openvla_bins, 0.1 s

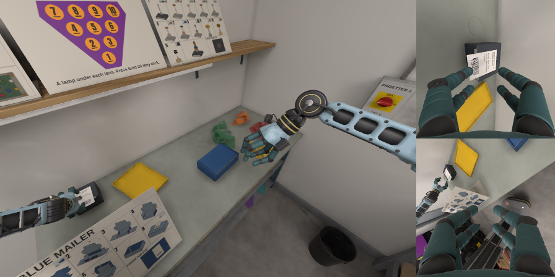R 137 57 510, -57 64 51, 82 41 41, 24, tips 19 -20 131, 19 21 131, -19 20 131, -19 -20 131. L -586 276 691, -41 22 88, -46 -89 1, 42, tips 18 29 131, 19 -29 131, -19 -29 131, -19 29 131. Base. Camera 1639, 0 -76 -65

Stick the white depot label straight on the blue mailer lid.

128 128 128 128 128 128 54 128 128 128 128 128 128 128 128 128 128 128 128 128 131 130 128 127 127 96 128 128 128 128 128 128 128 128 128 128 128 128 128 128 128
